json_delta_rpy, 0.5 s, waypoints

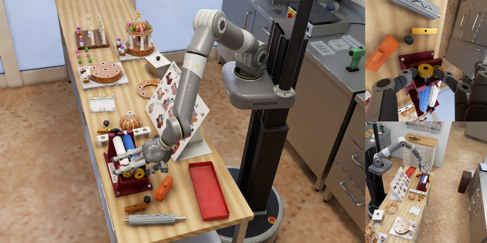R 572 405 138, 48 -12 -87, 87 18 45, 43, tips 0 -35 176, 30 117 164, 0 32 178, -30 116 164. Base. Camera 625 1539 1333, -14 -76 -64, -99 13 5

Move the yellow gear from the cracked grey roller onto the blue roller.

{"arm": {"position": {"x": 0.0, "y": 0.1, "z": -0.5}, "rotation": {"roll": -0.1, "pitch": 0.0, "yaw": 0.0}, "grip": 0.17, "thumb": {"thumb_x": 0.0, "thumb_y": 8.9, "thumb_z": 0.0}, "index": {"index_x": 0.0, "index_y": 7.7, "index_z": -7.2}, "middle": {"middle_x": 0.0, "middle_y": -9.3, "middle_z": 0.0}, "ring": {"ring_x": 0.0, "ring_y": 8.3, "ring_z": -7.3}}}
